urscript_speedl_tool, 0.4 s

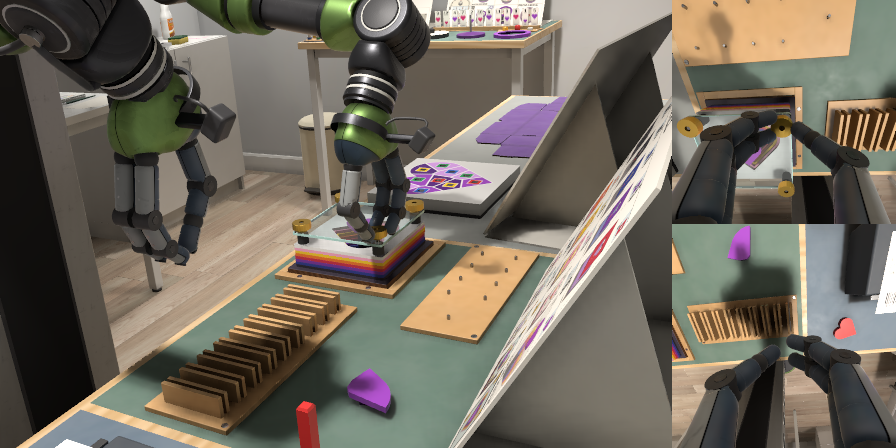R -162 243 618, 0 100 0, -49 0 -87, 7, tips 0 -13 145, 12 11 146, -12 11 146. L 20 333 851, 3 100 2, -62 3 -79, 14, tips 0 16 144, 12 -16 146, -12 -15 146. Base. Camera 414, -3 36 93, 100 8 0

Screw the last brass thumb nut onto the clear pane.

speedl(in_tool([0.000, 0.000, 0.000, 0.00, 0.00, 0.00]), a=5) # right
rq_move(241) # right
set_thumb([0.000, 0.000, 0.000]) # right
set_index([0.000, 0.000, 0.000]) # right
set_middle([0.000, 0.000, 0.000]) # right
speedl(in_tool([-0.008, -0.004, 0.000, 0.01, 0.08, 2.14]), a=5) # left
rq_move(255) # left
set_thumb([0.000, 0.000, 0.000]) # left
set_index([0.000, 0.000, 0.000]) # left
set_middle([0.000, 0.000, 0.000]) # left
set_base([0.000, 0.000, 0.000])
